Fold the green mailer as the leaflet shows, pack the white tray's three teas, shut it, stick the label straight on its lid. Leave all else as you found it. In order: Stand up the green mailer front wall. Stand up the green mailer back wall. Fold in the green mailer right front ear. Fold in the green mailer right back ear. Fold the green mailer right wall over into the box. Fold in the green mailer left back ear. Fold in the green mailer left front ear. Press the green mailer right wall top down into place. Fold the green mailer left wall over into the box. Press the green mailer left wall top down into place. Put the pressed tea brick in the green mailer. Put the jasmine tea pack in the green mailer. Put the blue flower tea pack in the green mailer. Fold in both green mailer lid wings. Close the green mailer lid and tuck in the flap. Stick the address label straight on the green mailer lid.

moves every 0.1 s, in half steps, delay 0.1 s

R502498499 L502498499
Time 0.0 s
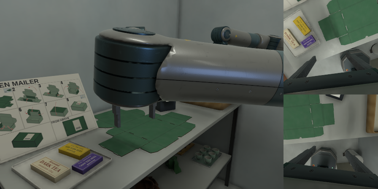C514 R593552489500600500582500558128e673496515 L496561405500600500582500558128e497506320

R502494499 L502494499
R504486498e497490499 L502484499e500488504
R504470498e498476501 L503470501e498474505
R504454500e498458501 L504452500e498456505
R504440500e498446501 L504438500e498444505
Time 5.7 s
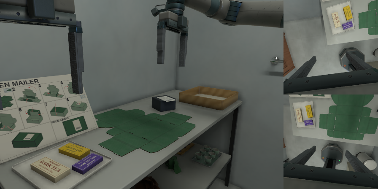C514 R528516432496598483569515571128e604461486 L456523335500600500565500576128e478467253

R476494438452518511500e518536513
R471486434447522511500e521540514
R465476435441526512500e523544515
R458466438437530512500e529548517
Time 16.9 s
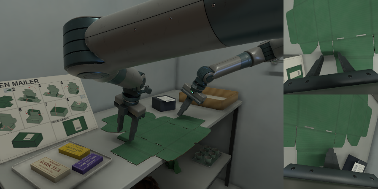C514 R554592506459588525435453559000e662502496 L485591445487595530573529439060e479500345

R550500363491496513500 L607498601501506462500e564534587
R551500365493496513500 L607496601504506462500e569534588
R552500362493496513500 L605500597504506462500e577536591
R553500364491496513500 L597514590504504467500
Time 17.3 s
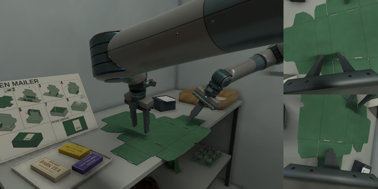C514 R562592485452585520437451560000e671505494 L502591461509595530576513436060e488505359

R551500365491496513500 L583532577502504472500
R551500365491496513500 L558544549502502481500
R546504365491496513500 L530546525
R529520376491496513500 L510532506
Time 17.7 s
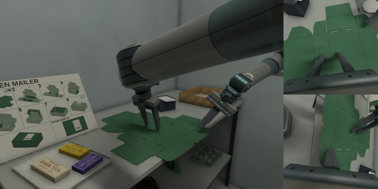C514 R571593464446583516440449561000e679511490 L516595475525592530575501434060e501512371

R505542390492496515500 L502518499502500499500
R474574417491496513500e471578474
R453590441493496513500e458580474
R456572466
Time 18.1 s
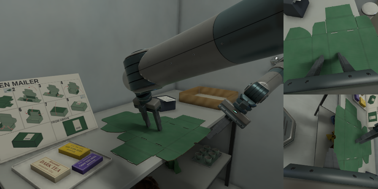C514 R574598445439579511443447562000e680521486 L517597476527591531576500434060e504514373

R473542482498498505500
hold
hold
hold
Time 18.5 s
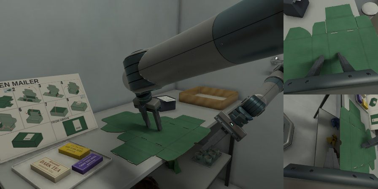C514 R568608441436576509444446563000e676528483 L517598476527591531576500434060e504514373

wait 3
R498498501
hold
hold
R498500501
hold
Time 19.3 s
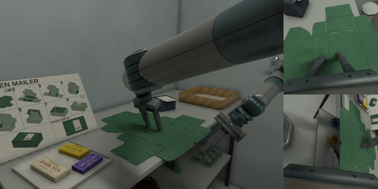C514 R568608441436576509444446563000e676528483 L517598476527591531576500434060e504514373

hold
R477516516
R459524530500502500500
R461488529
R475436517
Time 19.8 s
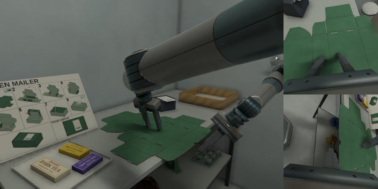C514 R564610444436576509444446563000e674529483 L517598476527591531576500434060e504514373

R484398513e491446531
R483394515497498499500
R469404527489496492500
R458418537480494483500
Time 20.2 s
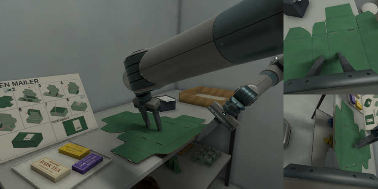C514 R561595447437577507443448564000e671520488 L517597476528591530575499434060e504514374

R449432546475492477500
R445446550471492474500 L503518496
R439464553470492472500
R437478554470492472500
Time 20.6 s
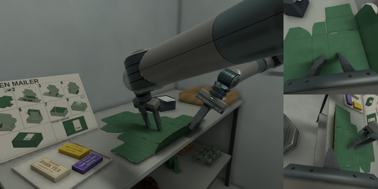C514 R554587453447584495435463567000e664509494 L517597476528591530576499434060e504514374

R434496556470492472500
R436510555473492473500
R440524550477492476500
R449534541479494479500
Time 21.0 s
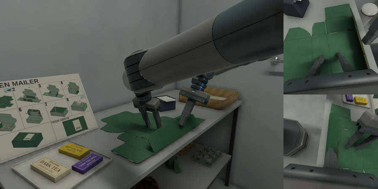C514 R545587461462590478428486568000e651501496 L517597477527591531576499435060e504514373

R466538526486496485500
R475536517493498495500
R483540511
R487544509
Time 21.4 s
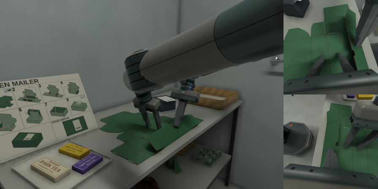C514 R541590465471590468425499566000e641502495 L517597476526591531576501435059e504514373

R488544508
hold
hold
hold
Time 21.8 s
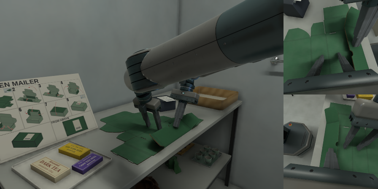C514 R541592465471590468425499566000e640504495 L517597476526591531576501434059e504514374

hold
R492530502
hold
hold
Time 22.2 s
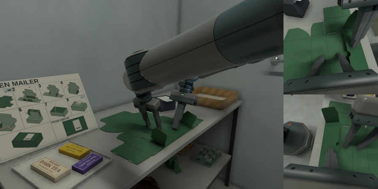C514 R540594466470590469425498566000e639504495 L517597476527591531576500434059e504514373

hold
hold
R492496502504502503500e496490502
R492472502508502507500
